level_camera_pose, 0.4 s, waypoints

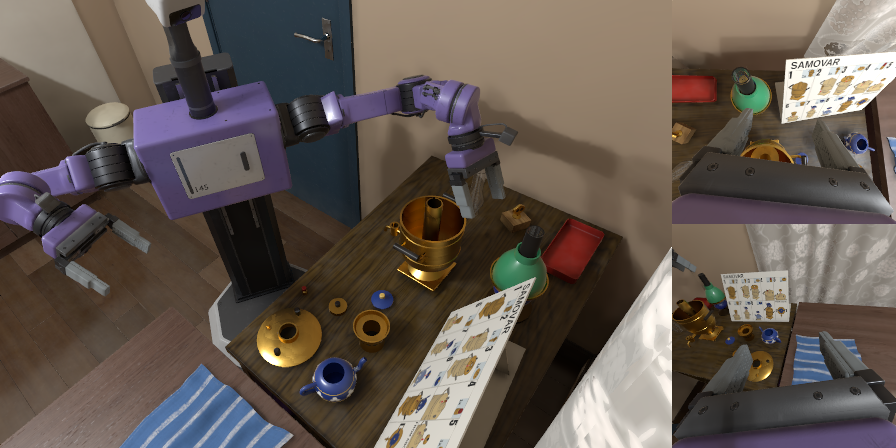R -418 590 480, 79 49 -37, -39 -6 -92, 94. L 255 657 658, 27 85 -45, -80 -6 -60, 84. Base. Camera 1024, -5 73 68, 100 7 0
R395647370579549463461494408094 L564664415527585455420494440084 B500500500

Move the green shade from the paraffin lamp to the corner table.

R396647370 L588683415531593479443500418084
